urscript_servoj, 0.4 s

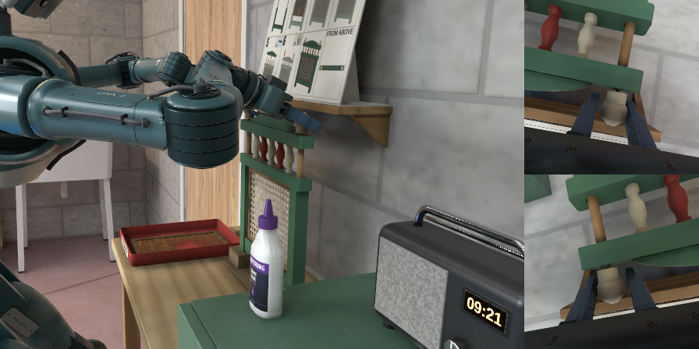R joints 84 48 -74 122 -148 83 -107, 557 -176 401, 90 -3 -44, 4 100 1, 39. L joints 99 38 -89 119 -144 81 -97, 554 101 404, 89 -4 -45, 5 100 1, 35. Torso joints 331. Base. Camera 107 -1023 499, 38 90 -20, 92 -38 3
servoj([1.4734, 0.8340, -1.2907, 2.1316, -2.5835, 1.4550, -1.8615]) # right
rq_move(164) # right
servoj([1.7226, 0.6624, -1.5619, 2.0792, -2.5095, 1.4058, -1.7003]) # left
rq_move(173) # left
set_torso([0.331])
set_base([0.000, 0.000, 0.0000])

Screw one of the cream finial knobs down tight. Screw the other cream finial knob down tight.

servoj([1.4445, 0.8529, -1.3118, 2.1666, -2.6850, 1.3961, -1.8492]) # right
rq_move(175) # right
servoj([1.6982, 0.6183, -1.5873, 2.0747, -2.6311, 1.4490, -1.6171]) # left
rq_move(174) # left
set_base([0.000, 0.000, -0.0001])
